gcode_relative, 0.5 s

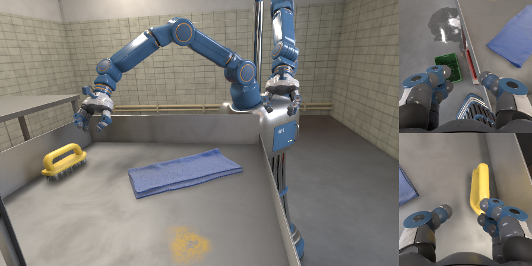R -28 -835 1059, 38 -52 -76, -79 -61 2, 41, tips 0 -32 115, 15 31 117, -15 32 117. L 362 -328 1094, 35 -54 -77, -84 -55 0, 42, tips 0 33 116, 15 -32 117, -15 -32 118. Camera 812 -989 1275, -77 56 -32, 60 80 -4

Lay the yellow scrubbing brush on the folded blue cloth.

T1 G91 G1 X2.4 Y-27.0 Z-1.1 A-2.3 B1.4 C-1.4 S41.9
T2 G91 G1 X0.0 Y0.0 Z0.0 A0.0 B0.0 C0.0 S42.3
